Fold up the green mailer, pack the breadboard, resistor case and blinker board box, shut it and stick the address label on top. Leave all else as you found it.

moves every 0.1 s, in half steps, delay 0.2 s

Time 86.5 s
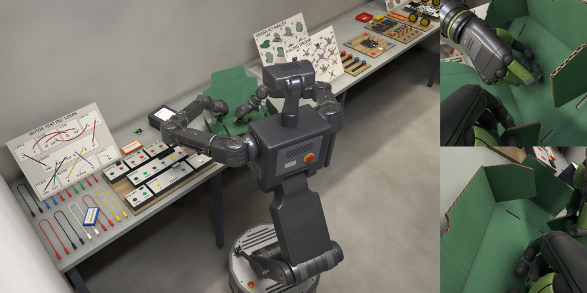C544 R519846642498600501402498479005t517532602i519561603m507543571r490540563l479539557e614788633 L488833645484590540407500462000t516461606i519447609m507455563r490457556l478458551e439777554

L519524493496500498500
L514518498495492497500t504481489
L512514499493484497500
L511510501491480496500
L510512502493480497500
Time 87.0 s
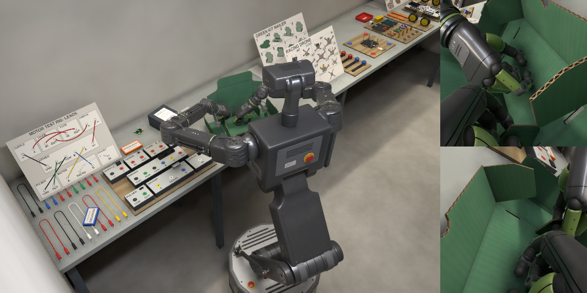C544 R519846642498600501402498479005t517532602i519561603m507543571r490540563l479540557e614788633 L491837643483591538410501457000t517461605i519447609m507455563r490457556l478458551e439777554

L508520502495488497500
L506528501
L504534500t503481490i505520481
L503542499t503480488i504519485
L503540499495502502500
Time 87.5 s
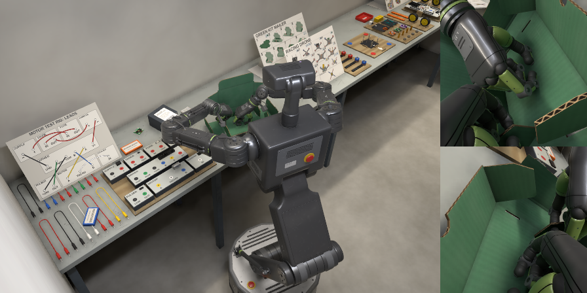C544 R519846642498600501402498479005t517532602i519561603m507543571r490540563l479540557e614788633 L492838643481592534416502446000t518461605i519447608m507455563r490457556l478458551e439777556

hold
hold
R510526498t500498503
R510506498t500496504i499504504m500500501r500500501
R509484500t500494504i499505504m499500502r500500502l500500501
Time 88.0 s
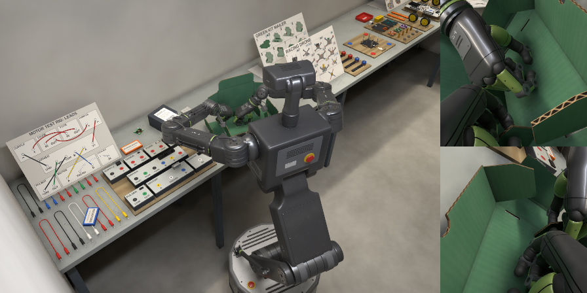C544 R519846642498600501402498479005t517532602i519562603m507543571r490540563l479540557e614788633 L492838643480592534416502446000t518462606i519448607m507455561r490457556l478458551e440778556

R509460500t500493502i499506502m499500503l500499502e508472506
R522434510i499504501r500500502l500499502
R542422520i500503500
R553422523
R559428526500496500500i500501500
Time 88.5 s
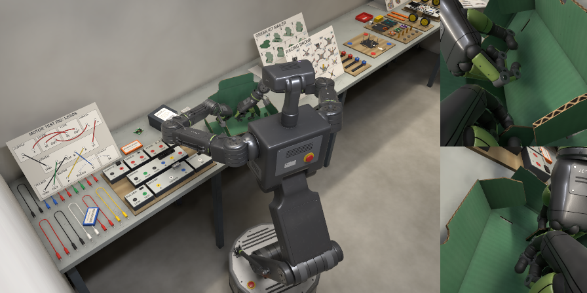C544 R523836643500600501402500479016t517525606i517568607m506543574r491540565l479539559e617783634 L492838644481592534416502446000t518463605i519448607m507455561r490457556l478458551e440778556

R567448532499490502500
R576466536497484501500
R583484539498482499500e547490485
R587496541498482499500e543492485
R588508539497486501500e544500481
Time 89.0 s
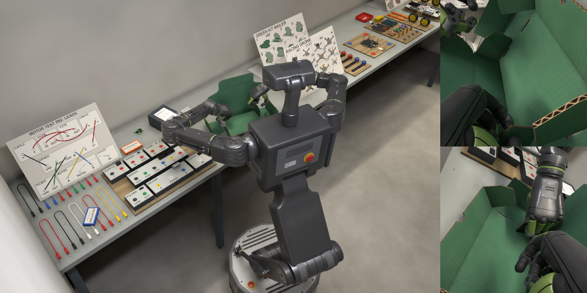C544 R541821651499600500404499471017t517525606i517570607m506543574r491540566l479539559e630777631 L492838644481592534416502446000t518463605i519448607m507455561r490457556l478458551e440778556

R583516535499492502500
R551512522500496500500
R515504510
hold
hold
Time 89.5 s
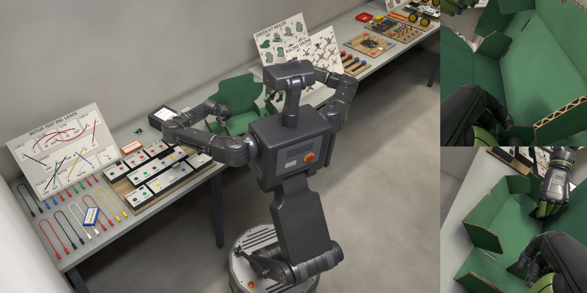C544 R560823659498600500407498462017t517525606i517570607m506543574r491540566l479539559e641777627 L492838644480592534416502446000t518463605i519448607m507455561r490457556l478458551e440778556

hold
hold
R497502505
hold
hold
R499502502
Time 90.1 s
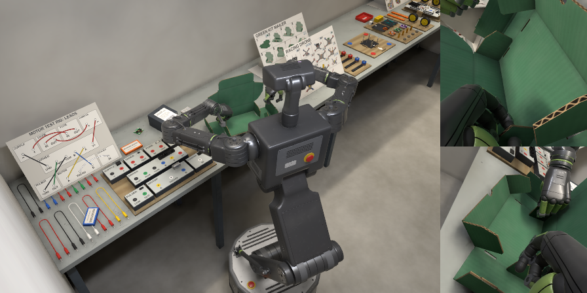C544 R560823659499600500407499462017t517525606i517570607m506543574r491540566l479539559e640777627 L492838644480592534416502446000t518463605i519448607m507455561r490457556l478458551e440778556

hold
R499504502
R504524502499502502500t500503499i500497499
R505544503497502505500t500504500i500496500
R504546502t500506498i501495498m500500499r500500499
R499538502t500503501i500496501m500500501r499500500
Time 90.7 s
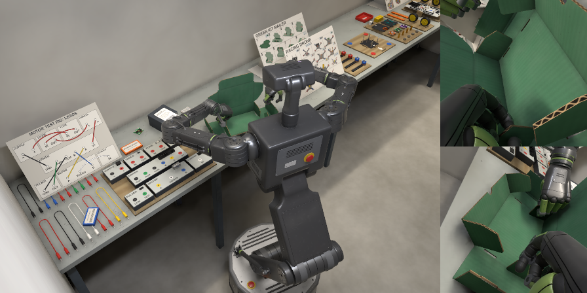C544 R560825659498600500407498463016t517525606i517569607m506543574r491540566l479539559e641778627 L492838644481592534416502446000t518463605i519448607m507455561r490457556l478458551e440778556

R497526501i500496501
R499514502t500501501r500500501
Rt501500500i500499500
Rt501505498i501494497m500501498r500500499l500500499
R499500502t500503500i500496500m500501500r500500501l500500501
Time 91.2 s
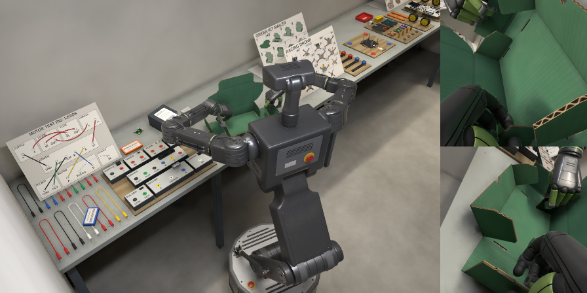C544 R560834659496600499407496463008t517530607i518564608m506543574r490540566l478539559e641782626 L492838644481592534416502446000t518463605i519448607m507455561r490457556l478458551e440778556

Rt500502499i501497499r499500500l501500500
Rt501508497i502492497m500500498r500500498l501500499
Rt502515492i503486491m500500497r500500497l501500497
Ri502487493r500500497
Rt499498502i498506504m500499501r500500502l500500502
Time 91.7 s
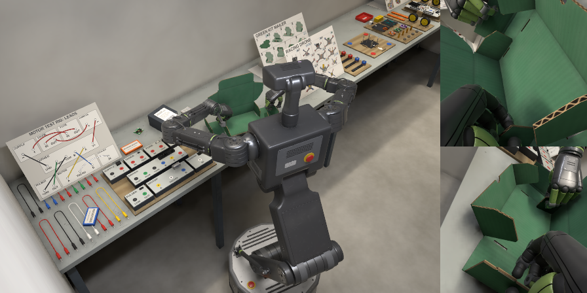C544 R561834659496600499407496463002t518534605i519559607m506544574r490540566l479539559e641782626 L492838644480592534416502446000t518463605i519448607m507455561r490457556l478458551e440778556

Rt499498501i498504504m500499502
Rt500504498i499499501m500499499r500501500l500500501
Rt501511494i501490495m500500497r500500497l501500497
Rt502518490i503485490r500500497l501500497
Rt502517490i503487492m500500497r500500497l501500497
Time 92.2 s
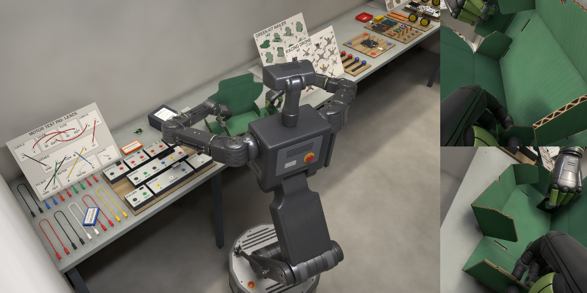C544 R561834659496600499407496463000t518535605i519555607m506544574r490540566l479539559e641782626 L492838644480592534416502446000t518463605i519448607m507455561r490457556l478458551e440778556

Rt502519489i503486491m500500497r500500497l501500497
hold
Rm500500497r500500497l500500498 L499500502500500500500
Ri503486490m500500497r500501497l500501498
hold
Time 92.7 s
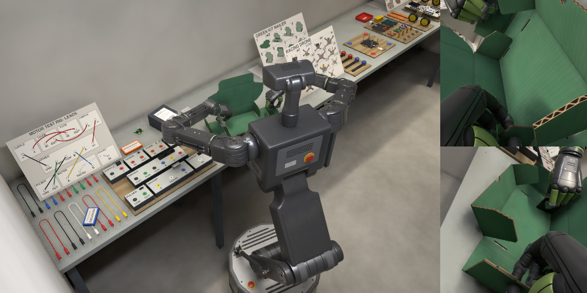C544 R560834659496600499407496463000t518537606i520551606m506545570r490540560l480539554e641782626 L492838644480592533416502446000t518463606i519448607m507455562r490457556l478458551e440778556

Rm500500497r500501498l500501498
hold
Rm500500497r499501499l500501499
hold
Rt502513492i502490493m500500499r500501499 L504510495
R500504500t500503499i500497499m500500501r501500500 L503526493497504501500
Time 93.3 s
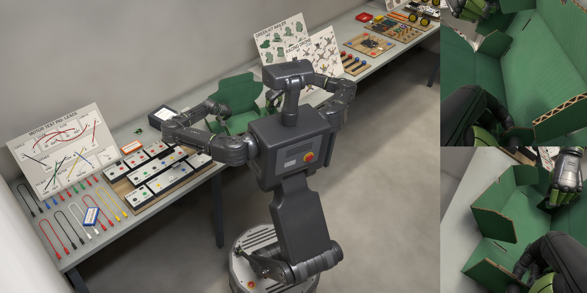C544 R560834660496600499407496463000t518537606i520551606m506546566r490541557l479540552e641782626 L492838644480592534416502446000t518462606i519448607m507455563r490457556l478458551e439778556

Rt500498500i500501500l500499500 L503536493495504502500
Rt500496500i500504500 L502538490
Rt500496501i500504500 L502538490493502501500
R499502502t500497500
Rt500500501i499502502m500498509r499499509l501499508
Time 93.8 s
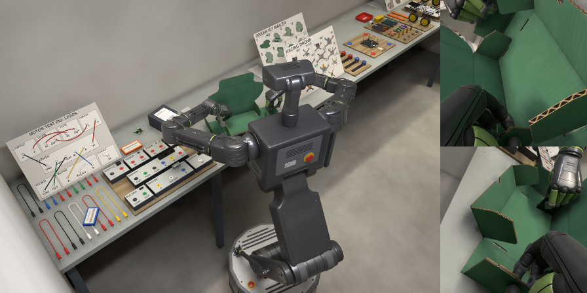C544 R560834660496600499407496463000t518535606i520552606m506546565r491541557l478540551e640782626 L492838644480592534415502447000t518463606i519448607m507455562r490457556l478458551e440778556

Rt501505498i500497500m500498508r499499508l501499507
Rt501511496i501492497m500498505r499500504l500500504
Rt502515492i503488492m500500499r500501498l500501498
Rt501511495i502491495m500500497r500500497
Rt502517490i503486490r500500497l501501498
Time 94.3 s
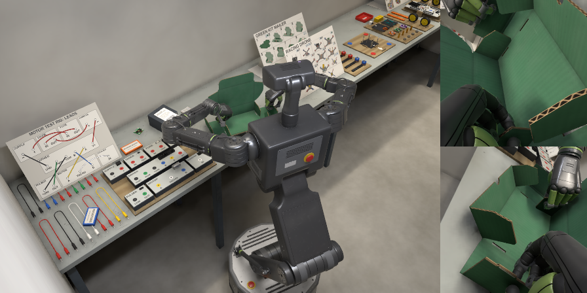C544 R560834660496600499407496463000t518537605i519553606m506544569r490540564l479539558e641782626 L492838644480592533415501447000t517463606i519448607m507454562r490457556l478458551e440778556

Ri503485490m500500497r500500497l501501498
R498502499499500497500t502518489i503484489l500501498
R492494498501500494500m500501498r500501497l500500498
R481480493504500486500i503484489m500501498l500500498
R470464488508500484500
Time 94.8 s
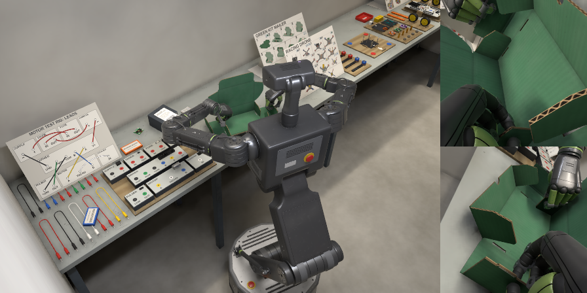C544 R560834660497600499407497463000t518538605i520552606m506544565r490541559l479541554e640782627 L492838644480592533415501447000t517463606i519448607m507454561r490457556l478458551e440778556

R460460486509500482500t502518488i503484488r500501498l500501498
R453464482508500479500
R445468481508500479500
R443474480507498481500
R443484480508498484500i504483486r499501500
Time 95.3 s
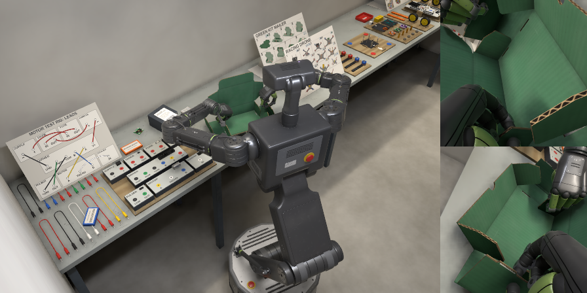C544 R553826657513599505408514464000t518538606i519552608m506545563r490542556l478541551e633776631 L492839644480592533415501447000t517463606i519448607m507454561r490457556l478458551e440778556

R450492483506500487500e449478514
R471496491e470484508
R497500501499500502500t501512493i503487490e500500500
R529506514494498513500t501503499i501496498
R551512522491498520500t500498500i500502500
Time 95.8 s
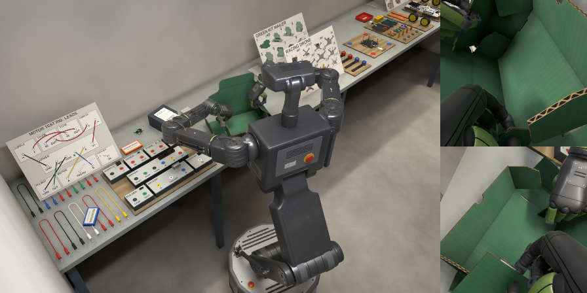C544 R542822652526596511411529465000t518538605i519553609m506545563r490543556l478542551e620771635 L492839644480592533415501447000t517463606i519448607m507454561r490457556l478458551e440779556

R557518525489500524500t500496501i500504500
R545516521490500522500t500499500i500501500
R527502513491500518500t500497500i500503500
R511484505495500515500t500492500i499510500m500499503r500500502l500499501
R504462502494500513500t499493501i498511499m500500506r501497504l501497503
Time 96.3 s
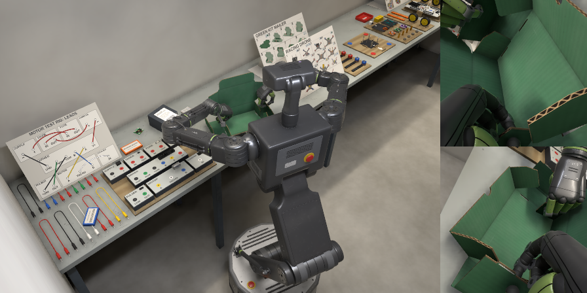C544 R552825656511599504408512463001t518535606i519556609m506545563r490543556l478542551e632776631 L492839644480592533415501447000t517463606i519448607m507454561r490457556l478458551e440778556

R501450498497500507500m500500506r500498504l501498505
R503464488503498495500t499496501i499506500m500500506r500498506
R507486477508496484500t499494501i499506500m500499505l500500503
R508496473508494477500m500499504r500500504l500501503e493474506
R509496471509494476500t499494500i499505500m500500503r500500502l500500503
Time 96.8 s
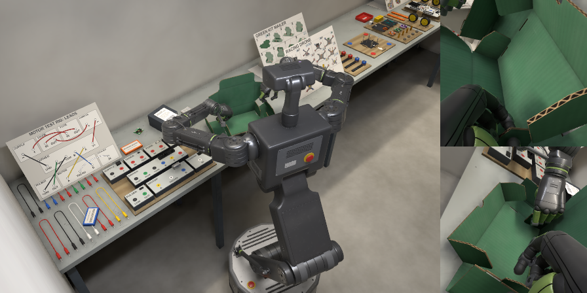C544 R554817656504600502407504462013t517527606i517567608m506544569r490541561l479539555e636775630 L492839644480592533415501447000t517463606i520448607m507454561r490457556l478458551e440778556

R507494472510494478500r500500502
R508496473510494478500t499495500i499505500m500500501
R508496473508494477500r500500501l501500501
R507496477508494479500
R504498486t500499500
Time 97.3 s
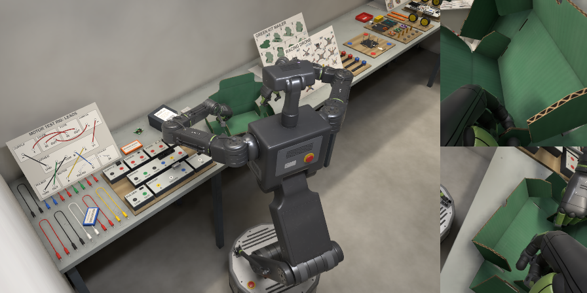C544 R557816648524596512413526459024t516519607i516574608m506544574r490540565l478539559e635769631 L492839644480592533415501447000t517463606i520448607m507454561r490457556l478458551e440778556

hold
hold
hold
Rt508503502i500505502m500500502
Rt532519503i500524507m499503521r500497508l500499503
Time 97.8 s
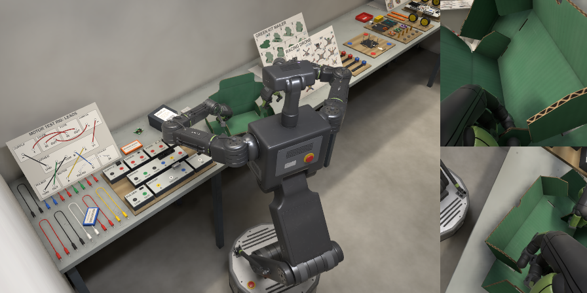C544 R559815645532593516417536458028t516517607i516577608m506544574r490540566l479539559e633768631 L492839644480592533415501447000t517463606i520448607m507454561r490457556l478458551e440778556

Rt549540494i502545503m497538549r498515541l499501519
Rt546558479i506556489m497592538r493562553l490527542
Rt520564467i508539486m499601510r493598528l479571532
Rt492553469i509522485m501571484r494592492l481578509
Rt489530480i506508493m501523487l486556487
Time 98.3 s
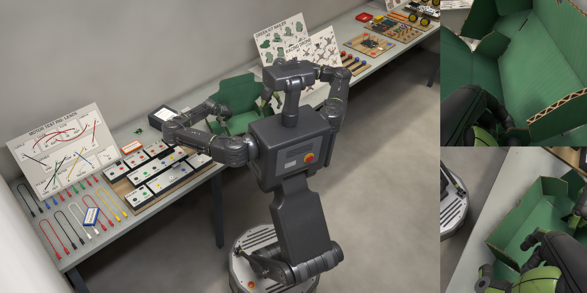C544 R559815645532593516417536458033t564551604i517620612m503577624r488552606l478540580e633768631 L492839644480592533415501447000t517463606i520448607m507454561r490457556l478458551e440778556

Ri503500500m501504496r500516487l498519489
Rt497502499i500479512m500488507r501498501l501505496
Rt501498503i498456513m501465511r502475514l504491506
Rt503494506i497450506m500451506r503452513l506470509
Ri498463496m500453495r503447503l507460505
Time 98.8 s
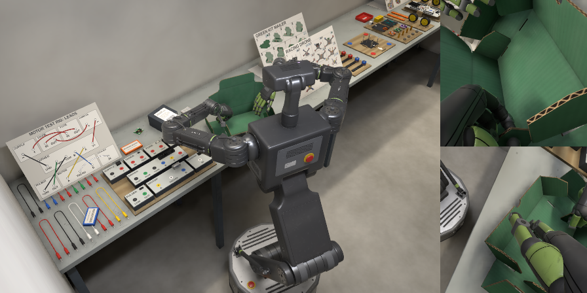C544 R559815645532593516417536458023t561602573i526636603m504644611r483642600l459618590e633768631 L492839644480592533415501447000t517463606i520448607m507454561r490457556l478458551e440778556

Ri499481495m500473493r502460493l506463495
Ri500492497l503478493
Ri500496498m500496497
Rt500499501m500497498l501497498
R505512504l501499499
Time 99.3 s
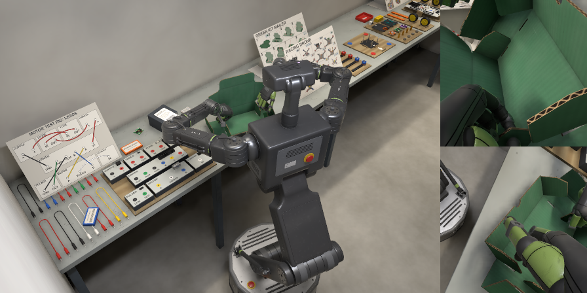C544 R559815645532593516417536458000t564596579i523583607m505587613r486580607l468572593e633768631 L492839644480592533415501447000t517463606i520448607m507454561r490457556l478458551e440778556

R513528506500502500500
R513536506
R505536503
R498530504
R497524507
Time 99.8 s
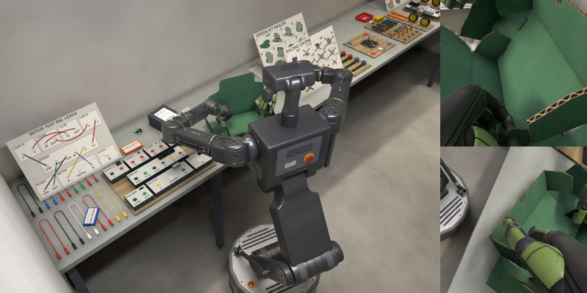C544 R560820646532593516416536459000t564595580i523581605m505584611r486579606l468569591e635770631 L492839644480592533415501447000t517463606i520448607m507454561r490457556l478458551e440778556

R494518513
R494522517m501503501
R493524523
R493526528i500504502
R493530530501500494500i500505503m500504501
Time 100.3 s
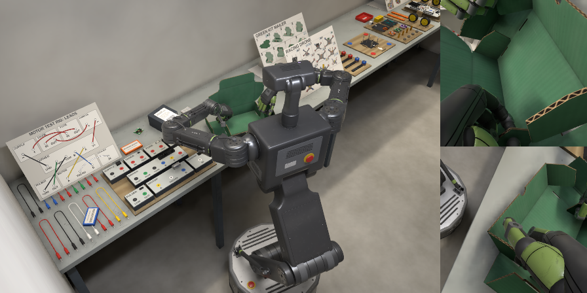C544 R559824649530594516415534459000t564595580i523577603m504582611r486579606l468569591e633772631 L492839644480592533415501447000t517463606i520448607m507454561r490457556l478458551e440778556

R492532527i501506504
R492532523i501508504m500501500e477502507
R493534519i502509505m500499499
R498534514i502510505
R499536506i502510504
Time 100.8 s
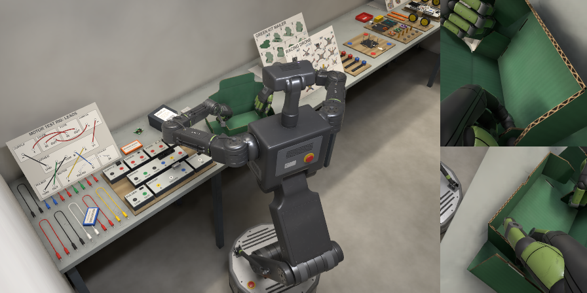C544 R556828657530594515415534460000t564595580i522576602m505586612r486579606l468569591e628773633 L492839644480592533415501447000t517463606i520448607m507454561r490457556l478458551e440778556

R504534502i503509504m500499500
R507534499i503508503
Ri504507503
Ri505507503r498504503
Ri505506503r498505503
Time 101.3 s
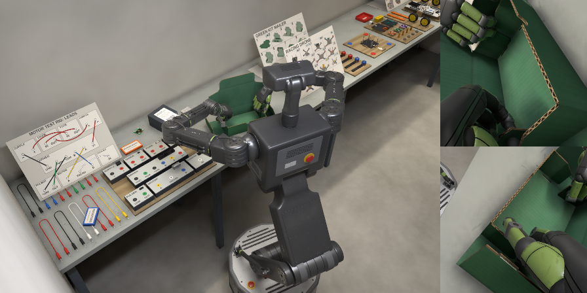C544 R554830659528595516414532460000t564595580i521581605m505584611r488576604l468569591e626775633 L492839644480592534415501447000t517463606i520448607m506454561r490457556l478458551e440778556

Ri506506503
Ri506505503r497506503 L500534496
Ri505505503 L503528499496502500500
Ri505505503r497507503 L504518506496504500500t503480489i503516489m500501501
Ri506505503r496507503 L502510505t501491496i501508496m500500501
Rr496507504 L496504503t500500499i500500499
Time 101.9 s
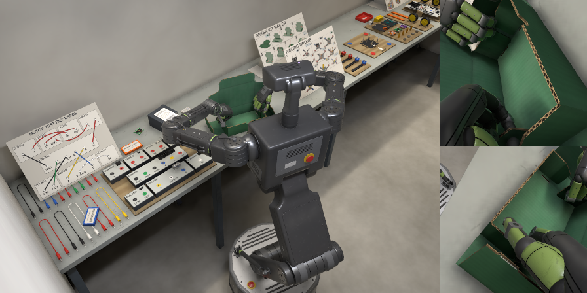C544 R554830659527595516414532460000t564595580i521581605m505584611r489576605l468569591e627775633 L492839644480592533415501447000t517463606i520448607m506454561r490457556l478458551e440778557

Ri506505503r496507504 L494498499t500503500i500498500
Ri506505503 L491496496t499501499i499499499
Rr495505503 L489492495500502500500t500501500i500499500
L491486496t500502500i499496500m500500501r500501501l500500501
Ri505505503r495504504 L493484497t500509500i498487500m500501505r500500503l500501501
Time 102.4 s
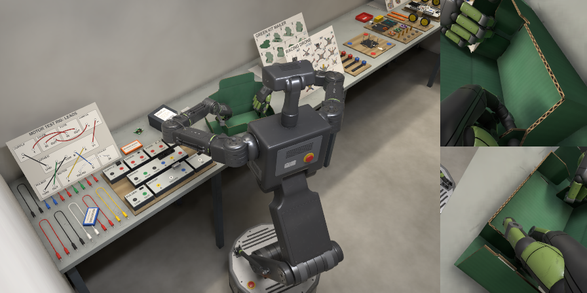C544 R553830659527595516414531459000t564595580i523581605m505584611r488579605l468569591e627775633 L491838644481593532414500448000t517465606i520447607m506454562r490457556l478458551e440778556

Rr495503504 L493482497t500506500i498492500m500502507r500502506l500502505
L494466493498502499500t500509500i498489500m500501506r500501504l500501503e493478492
Ri504505503 L498444486495504496500t500502501i499496501m500500506r500503504l501501506e490470489
Rr496503503 L496442480492510489500t500503501i499494501m500501505r500501505e488480483
L488458479489514481500t500502500i500497500m500501505r500502503l501501504e489498481
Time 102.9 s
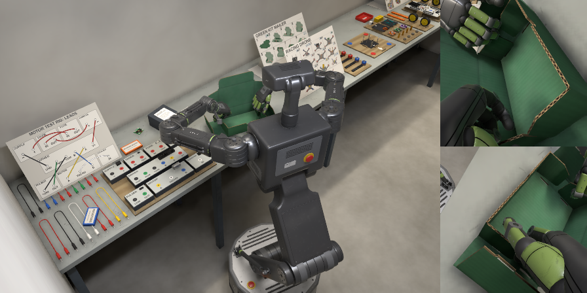C544 R553830659526595516414530459000t564595580i524580605m505584611r486579606l468569591e627774633 L489833642482593532414500450011t517472606i518437607m506456568r490459561l478460554e438775554

Ri503506502 L483468479486518478500t500502500r500500502l500500502
Rr497503503 L483476481486518478500r500500501
L476486480483516481500
Ri502505503 L466496477479512488500
L452510475475508497500
